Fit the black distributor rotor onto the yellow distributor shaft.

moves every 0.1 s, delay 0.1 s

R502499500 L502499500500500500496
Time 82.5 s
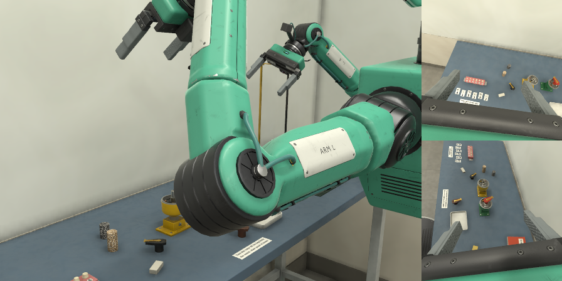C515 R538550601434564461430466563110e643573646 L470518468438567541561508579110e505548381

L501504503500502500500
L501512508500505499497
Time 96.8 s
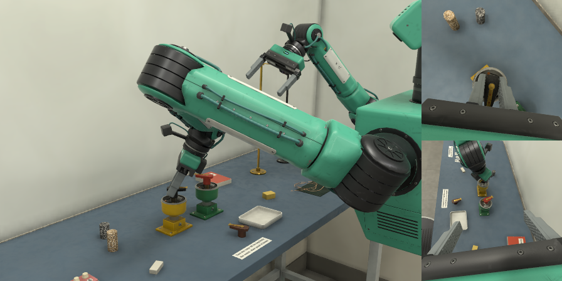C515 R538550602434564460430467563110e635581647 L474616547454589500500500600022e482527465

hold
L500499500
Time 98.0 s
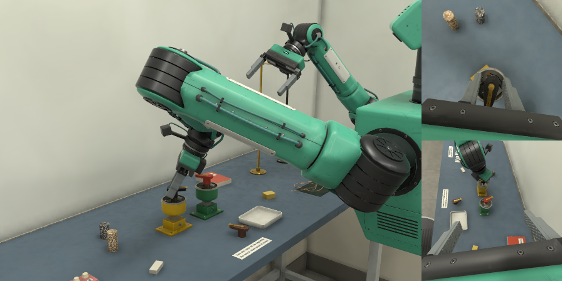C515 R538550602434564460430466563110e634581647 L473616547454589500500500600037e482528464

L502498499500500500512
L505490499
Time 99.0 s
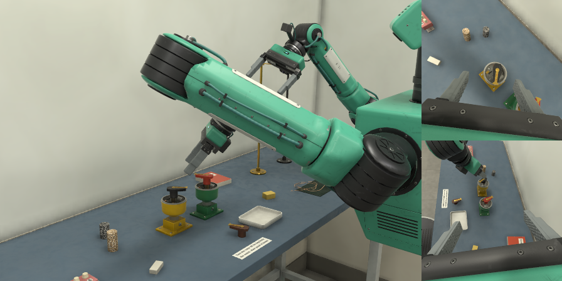C515 R538550602434564460430466563110e635581647 L486596543437578500499500600079e484522463

Le499502502
hold
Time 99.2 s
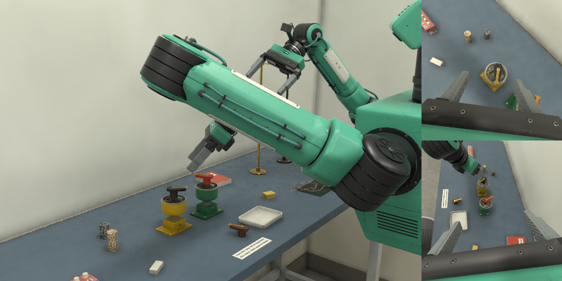C515 R538550602434564460430466563110e635581647 L487594542436577500500500600079e484523463

hold
hold
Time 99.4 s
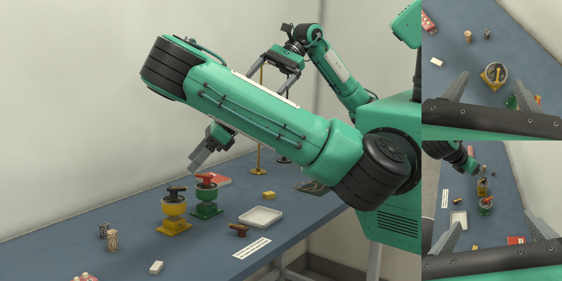C515 R538550602434564460430466563110e635581647 L487595542436577500500500600079e484523463

hold
hold
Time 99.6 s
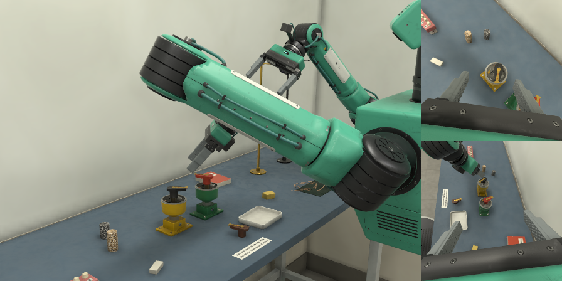C515 R538550602434564460430466563110e635581647 L487595542436577500500500600079e484523463

hold
hold
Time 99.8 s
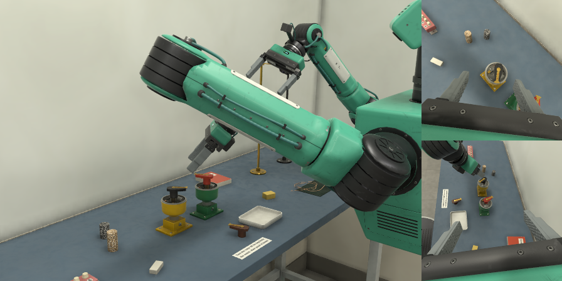C515 R538550602434564460430466563110e635581647 L487595542436577500500500600079e484523463

hold
hold
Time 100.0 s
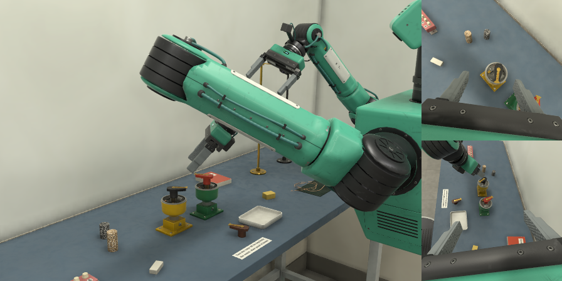C515 R538550602434564460430466563110e635581647 L487595542436577500500500600079e484523463

done
